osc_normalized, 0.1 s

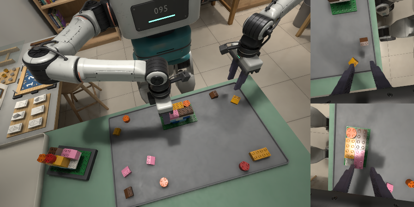R 411 -76 886, 0 -1 -100, 100 -2 0, 47. L 339 247 882, 0 0 -100, -100 -1 0, 47. Base. Camera 718 -96 1470, -54 -1 -84, 21 97 -15

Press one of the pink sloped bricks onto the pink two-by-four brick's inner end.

[0.123, -0.093, 0.005, 0.009, 0.007, -0.068, 0.26, 0.000, 0.000, 0.000, 0.000, 0.000, 0.000, 0.26, 0.000, 0.000, 0.000]
